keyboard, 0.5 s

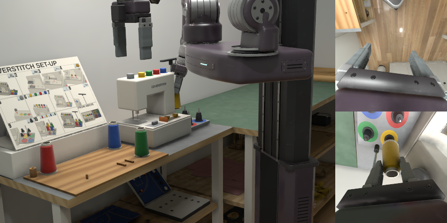R 29 364 2011, -27 96 3, -14 0 -99, 42. L -87 104 1090, 0 100 0, 63 0 -78, 94. Base. Camera 537, -1 23 97, 100 3 0

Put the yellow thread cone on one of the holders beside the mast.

R> a3 f27 w1 x7
